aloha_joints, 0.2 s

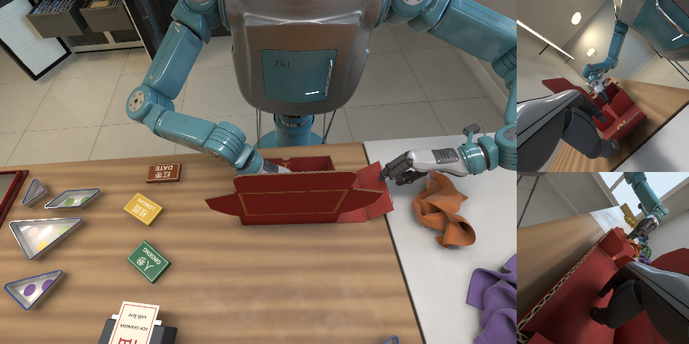R joints 69 31 -63 105 73 -67 -33, 497 -39 17, 18 0 -98, -4 100 -1, 12, tips 15 29 123, 15 66 124, 7 44 67. L joints 54 69 -47 103 133 -60 -74, 464 232 78, 5 -43 -90, -9 90 -44, 23, tips 15 -20 125, 16 -73 126, 6 -44 74. Torso joints 187. Base. Camera 808 -10 633, -52 -11 -84, -10 99 -7
[0.949, 1.213, -0.822, 1.799, 2.317, -1.047, -1.299, 0.24, 0.015, -0.020, 0.125, 0.016, -0.073, 0.126, 0.006, -0.044, 0.074, 1.205, 0.546, -1.093, 1.832, 1.276, -1.174, -0.581, 0.12, 0.015, 0.029, 0.123, 0.015, 0.066, 0.124, 0.007, 0.044, 0.067, 0.187, 0.000, 0.000, 0.000]

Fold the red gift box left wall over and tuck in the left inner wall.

[0.946, 1.198, -0.827, 1.792, 2.304, -1.042, -1.300, 0.20, 0.015, -0.024, 0.124, 0.016, -0.069, 0.125, 0.006, -0.044, 0.074, 1.189, 0.545, -1.106, 1.810, 1.270, -1.168, -0.600, 0.10, 0.015, 0.030, 0.123, 0.016, 0.064, 0.124, 0.007, 0.044, 0.068, 0.186, 0.000, 0.000, 0.000]
